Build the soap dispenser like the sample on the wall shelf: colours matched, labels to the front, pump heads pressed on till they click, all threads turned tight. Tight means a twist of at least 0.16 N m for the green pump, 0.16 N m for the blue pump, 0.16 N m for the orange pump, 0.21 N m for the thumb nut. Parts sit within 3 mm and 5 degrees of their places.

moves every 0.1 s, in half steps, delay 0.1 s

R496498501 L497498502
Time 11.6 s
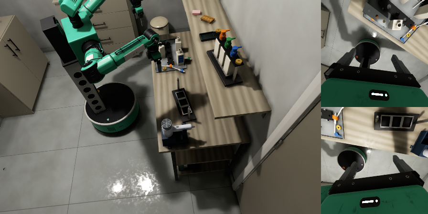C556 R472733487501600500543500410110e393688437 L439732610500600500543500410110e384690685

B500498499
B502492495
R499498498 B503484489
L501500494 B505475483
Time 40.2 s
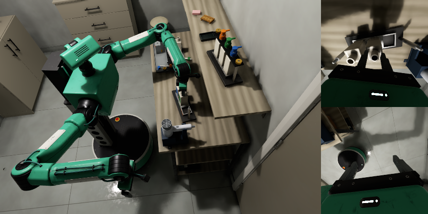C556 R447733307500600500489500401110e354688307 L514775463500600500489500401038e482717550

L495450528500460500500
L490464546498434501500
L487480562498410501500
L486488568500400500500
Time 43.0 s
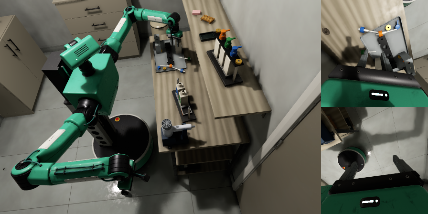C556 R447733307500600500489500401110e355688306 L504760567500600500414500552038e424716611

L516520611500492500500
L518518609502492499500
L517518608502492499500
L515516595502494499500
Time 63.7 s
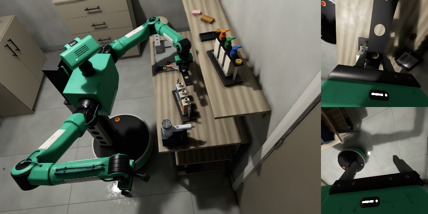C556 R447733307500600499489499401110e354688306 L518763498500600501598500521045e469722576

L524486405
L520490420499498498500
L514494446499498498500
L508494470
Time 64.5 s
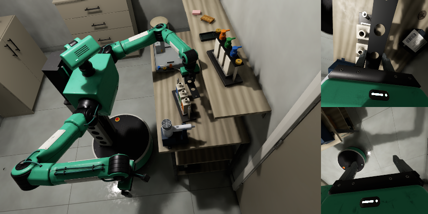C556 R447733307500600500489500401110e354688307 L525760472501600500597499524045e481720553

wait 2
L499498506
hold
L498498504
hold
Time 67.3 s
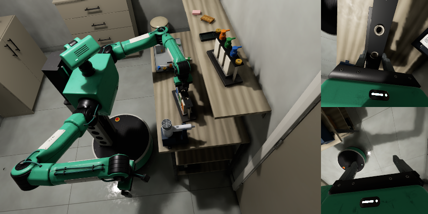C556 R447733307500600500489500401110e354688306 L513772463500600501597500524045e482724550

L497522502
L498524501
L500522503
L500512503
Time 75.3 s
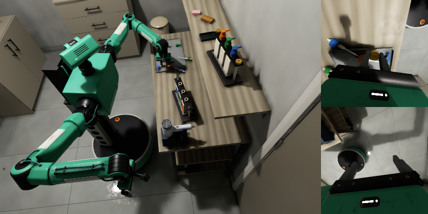C556 R447733307500600499489499401110e355688306 L481796546500600500401500512029e416733615

L510442403e587488461
L509442404e588484458
L507442402e591480449
L510444403500498500500e591474442
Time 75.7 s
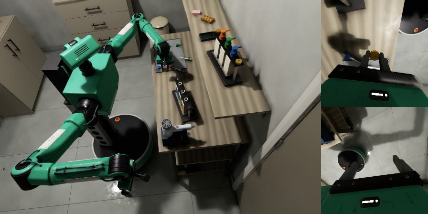C556 R447733307500600499489499401110e355688306 L484784525500600500401500511029e436730607

L515444402
L519452404500498500500
L523458404
L530464403500498500500
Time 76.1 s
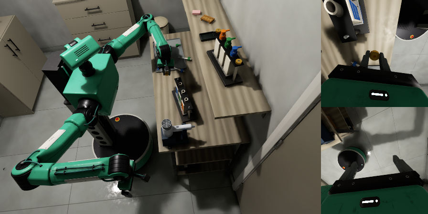C556 R447733307500600499489500401110e355688307 L487773503499600501400499509029e456724592

L536468402
L542474403499498498500
L546480405e557482404
L549482402e553480397
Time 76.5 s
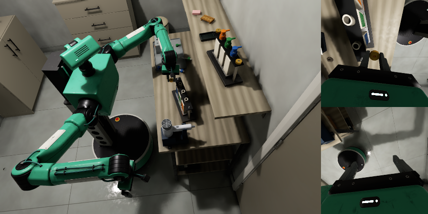C556 R447733307500600499489500401110e354688306 L496767480499600501400499508029e472720572

L552484403499498498500
L552484403
L553484402500498497500
L553484405
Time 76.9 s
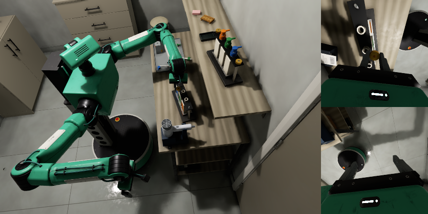C556 R447733307500600499489500401110e354688306 L507763458499600501400499507029e482716549

L550484404
L545486415499498498500
L540488428
L529490451
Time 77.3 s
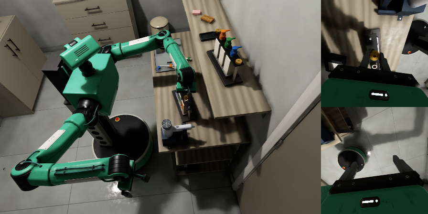C556 R447733306500600500489500401110e354688306 L518760437499600502400499506029e486714526

L518494473
L509496491
L501498502499500498500
hold
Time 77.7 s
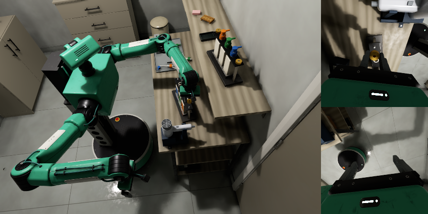C556 R447733307500600500489500401110e354688306 L521759432499600501400499506029e486714516

hold
hold
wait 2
L499496506
hold
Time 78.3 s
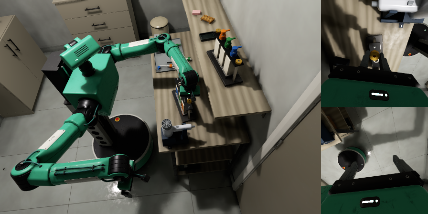C556 R447733307500600500489500401110e354688306 L521759432500600501400500506029e486714517

hold
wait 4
L497508502500496500500
L497518502499494498500
L498530501499490498500
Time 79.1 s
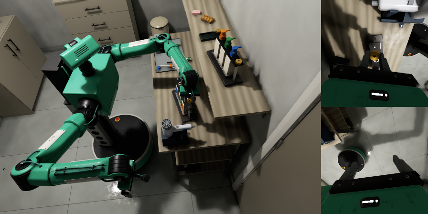C556 R447733307500600500489500401110e354688306 L521760432500600501400500504029e486714517

L497540500499486498500
L497542500498488501500
L497534502498492501500
L497528502
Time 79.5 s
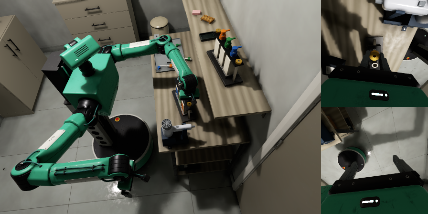C556 R447733307500600500489500401110e354688306 L521768432500600500400500496029e487718518

L497522502499498498500
L498510501
L498500501500500500500
hold
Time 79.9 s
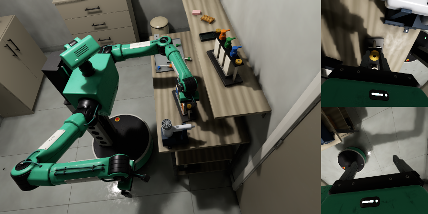C556 R447733307500600500489500401110e354688306 L521773432501600500400501494029e487721519

hold
hold
L500504503
L500508503500508500500
L497506502500546500500
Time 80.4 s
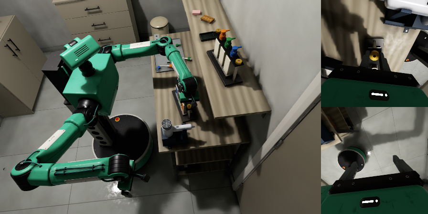C556 R447733307500600500489500401110e354688306 L521774431500600500400500494029e487721518

L498504501500586500500
L498504501500604500500
L498504501500610500500
L498504501500612500500
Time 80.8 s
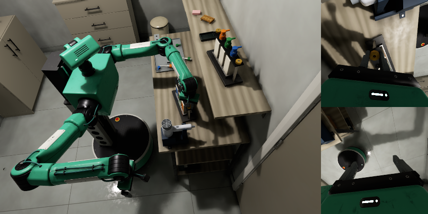C556 R447733307500600500489500401110e354688306 L521774432500600500411500545029e487722518

L498504501500610500500
L498502501500610500500
L498502501500612500500
L498502501500610500500
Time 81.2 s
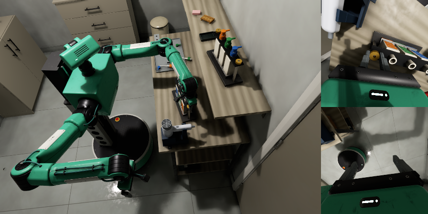C556 R447733307500600500489500401110e354688306 L521774432500600500474500597029e487723518

L498502501500608500500
L498502501500610500500
L498502501500610500500
L498502501500610500500
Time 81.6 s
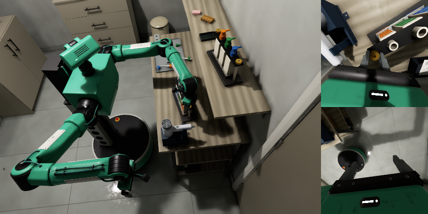C556 R447733307500600500489500401110e354688306 L521774432500600500554500584029e487724518

L498502501500612500500
L498502501500610500500
L498502501500610500500
L496502501500610500500
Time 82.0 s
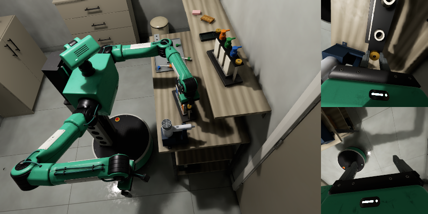C556 R447733307500600500489500401110e354688306 L521774432500600500599500516029e487725518

L496502501500610500500
L497502502500610500500
L497502502500610500500
L497502502500612500500
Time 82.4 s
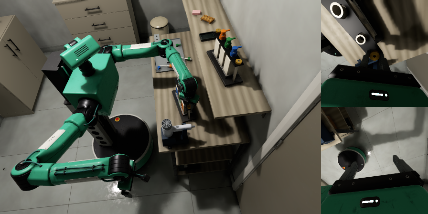C556 R447733307500600500489500401110e354688306 L521774432500600500579500439029e487725518

L497502502500612500500
L497502502500610500500
L497502502500610500500
L497502502500612500500
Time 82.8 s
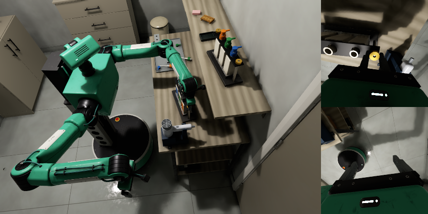C556 R447733307500600500489500401110e354688306 L521774432501600500508500400029e487726518

L497502502500612500500
L497502502500610500500
L497502502500604500500
L497502502500564500500
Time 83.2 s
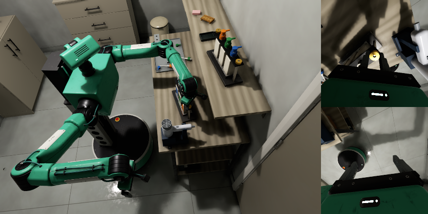C556 R447733307500600500489500401110e354688306 L521774432500600500431500427029e487726518

hold
hold
hold
L497502502500500500510
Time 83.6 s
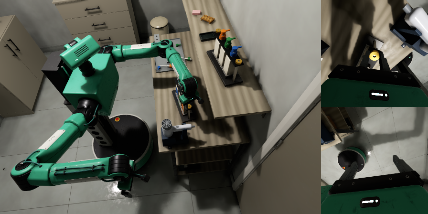C556 R447733307500600500489500401110e354688306 L521774432500600500414500449029e487726518

hold
L498500501
hold
L498498501500478500500
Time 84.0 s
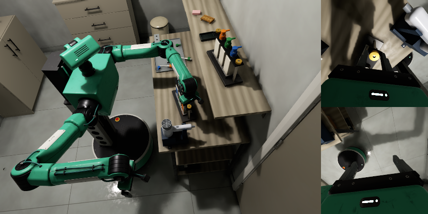C556 R447733307500600500489500401110e354688306 L521775432500600500414500449039e487727518

L497498502500436500500
L497498502500406500500
L500498503500398500500
L500498503500398500500
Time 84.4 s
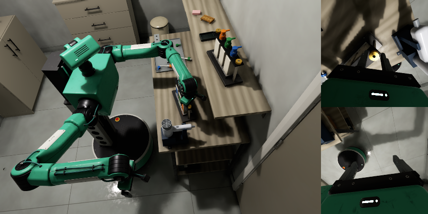C556 R447733307500600500489500401110e354688306 L521775431500600500442500419039e487727518

L498498501500398500500
L498498501500398500500
L497498502502396499500
L497498502502398499500
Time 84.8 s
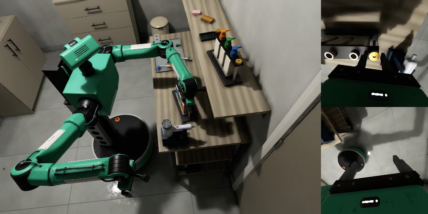C556 R447733307500600500489500401110e354688306 L521775431500600500517500401039e487726518

L498498501499398498500e499490498
L500498503499396498500
L500496503500398500500
L498498501500396500500
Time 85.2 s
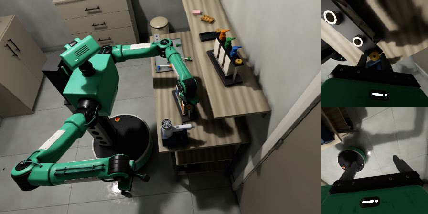C556 R447733307500600500489500401110e354688307 L521775431500600501581500442039e487724518

L497498502499396498500
L497498502499398498500
L500498503500398500500
L500498503500398500500
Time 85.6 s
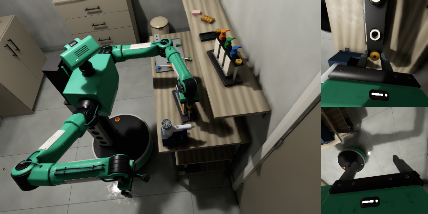C556 R447733307500600500489500401110e354688307 L521775431500600501599500517039e487724518

L498498501499398498500
L498498501499396498500
L498498504500398500500
L498498504500398500500
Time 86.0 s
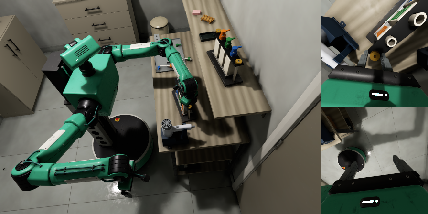C556 R447733307500600500489500401110e354688307 L521775431500600500558500582039e487723518

L500498503500396500500
L498498501500398500500
L497498502500398500500
L497498502500396500500
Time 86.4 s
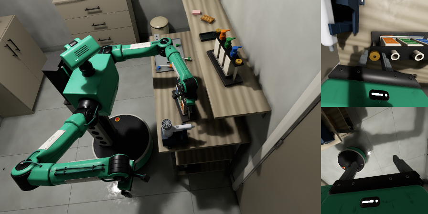C556 R447733307500600500489500401110e354688307 L521775431500600500484500599039e487723518

L500498503500398500500
L498498501500398500500
L497498502500398500500
L497498502500420500500
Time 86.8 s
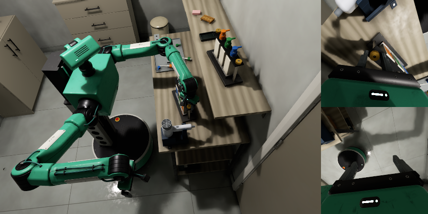C556 R447733307500600500489500401110e354688307 L521775431500600500419500558039e487722518

L500498503500462500500
hold
hold
L497498502500500500486
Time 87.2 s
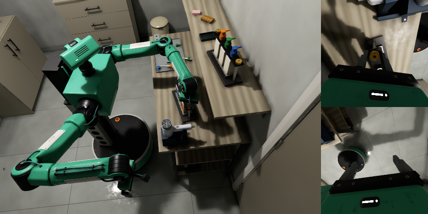C556 R447733307500600500489500401110e354688307 L521775431500600500403500525039e487721518

hold
hold
hold
L497498502499524498500
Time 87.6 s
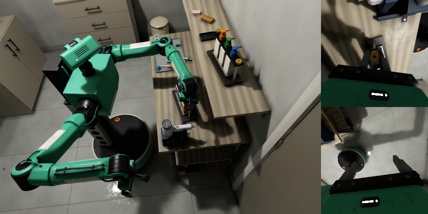C556 R447733307500600500489500401110e354688307 L521775431500600500403500525029e487721518

L498498501500566500500
L498498501500594500500
L498498501500602500500
L498498501500604500500
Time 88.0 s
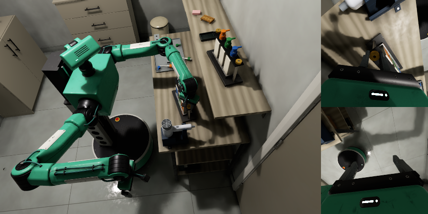C556 R447733307500600500489500401110e354688307 L521775431500600500422500563029e487722518

L498498501500602500500
L498498501500604500500
L498498501498604501500
L498498501498604501500
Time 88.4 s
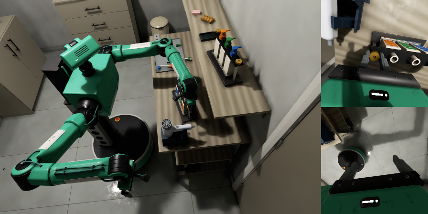C556 R447733307500600500489500401110e354688307 L521775432500600500489500599029e487723518

L498498501500604500500
L498498501499604498500
L498498501498604501500
L497498500500602500500
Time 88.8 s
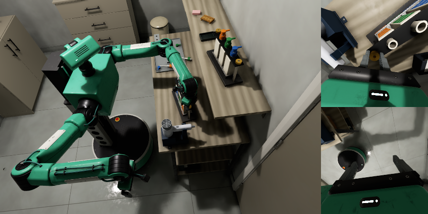C556 R447733307500600500489500401110e354688307 L521775432500600501563499578029e487724518

L497498500500602500500
L497498500498602501500
L497498500498602501500
L497498500498602501500
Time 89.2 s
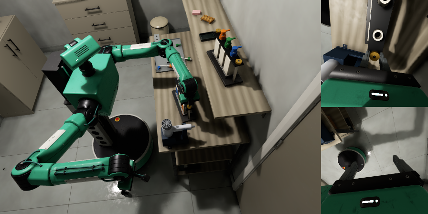C556 R447733307500600500489500401110e354688307 L521775432500600501599500511029e487725518

L497498500498604501500
L496498501498606501500
L497498502500602500500
L497498502500604500500
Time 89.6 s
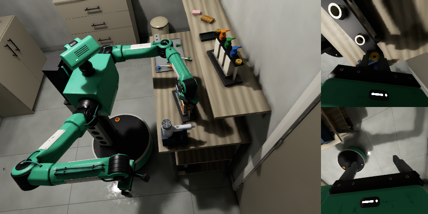C556 R447733307500600500489500401110e354688307 L521775432500600501578500437029e487726518

L497498502500602500500
L498498501500604500500
L498498501501602502500
L498498501500602500500
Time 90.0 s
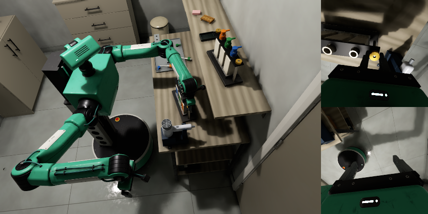C556 R447733307500600500489500401110e354688307 L521775432501600501510500401029e487726518

L498498501500604500500
L498498501500602500500
L498498501500602500500
L497498502500580500500
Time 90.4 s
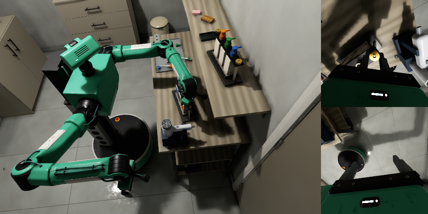C556 R447733307500600500489500401110e354688307 L521775432501600500438501422029e487726518

L497498502500540500500
hold
hold
L497498500500500500510
